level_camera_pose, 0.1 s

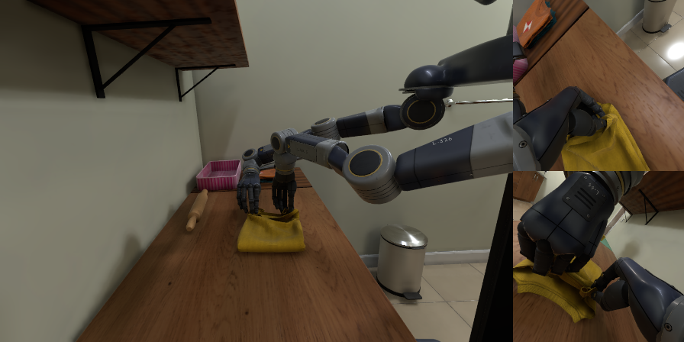R -25 342 739, -3 89 -45, -6 -45 -89, 0, tips 15 38 124, 22 51 126, 7 50 125, -13 47 121, -28 49 109. L 95 342 729, 0 91 -41, 0 -41 -91, 0, tips 15 -40 125, 21 -55 126, 2 -53 126, -13 -47 122, -28 -50 109. Base. Camera 394, -1 27 96, 100 5 0
R494585435497589455494455411000t500500500i500500500m500500500r500500500l500500500 L524585432500591459500459409000t500500500i500500500m500500500r500500500l500500500 B500500500

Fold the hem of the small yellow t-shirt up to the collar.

R494587436t505537479i497476488m498489494r500501501l500501500 L524587434500591459500459409000t506459476i498522489m503512494
